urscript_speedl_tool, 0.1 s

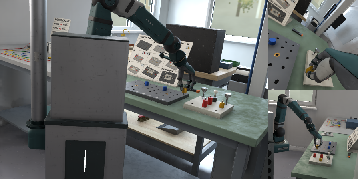R 273 333 1253, 1 100 0, 89 0 46, 14, tips 15 32 124, 22 62 125, 4 61 125. Base. Camera 1272, 2 28 96, 100 -9 0

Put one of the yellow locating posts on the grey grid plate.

speedl(in_tool([0.225, -0.084, -0.003, 0.01, -0.02, -0.50]), a=5)
rq_move(254)
set_thumb([0.000, 0.000, 0.000])
set_index([0.000, 0.000, 0.000])
set_middle([0.000, 0.000, 0.000])
set_base([0.000, 0.000, 0.00])
